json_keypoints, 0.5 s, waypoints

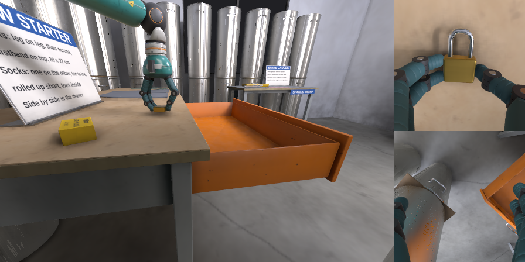R 495 -209 1117, 0 0 -100, 0 100 0, 126, tips 0 -75 146, 12 74 147, -12 74 147. L 492 419 828, 1 0 -100, 37 -93 0, 35, tips 0 26 145, 12 -26 146, -12 -26 146. Base. Head 34 20. Camera 168 53 913, 77 53 -34, 57 -82 0
{"right": {"points": [494.7, -209.4, 1237.3, 495.0, -282.5, 1117.3, 495.0, -136.4, 1117.2], "thumb": [0.0, -74.9, 145.6], "index": [11.5, 73.6, 146.7], "middle": [-11.5, 73.6, 146.7]}, "left": {"points": [491.5, 418.8, 948.0, 502.5, 393.8, 828.0, 482.1, 444.5, 828.0], "thumb": [0.0, 26.1, 145.0], "index": [11.5, -25.6, 146.2], "middle": [-11.5, -25.7, 146.3]}, "base": [0.0, 0.0, 0.000], "head": [0.602, 0.348]}

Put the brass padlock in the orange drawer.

{"right": {"points": [494.6, -209.4, 1237.2, 495.0, -282.5, 1117.3, 494.9, -136.4, 1117.2]}, "left": {"points": [491.2, 418.0, 969.9, 499.4, 400.0, 849.9, 484.6, 436.8, 849.9], "thumb": [0.0, 9.6, 139.7], "index": [11.5, -11.9, 142.3], "middle": [-11.5, -12.0, 142.4]}, "base": [-0.1, 0.1, 0.000]}
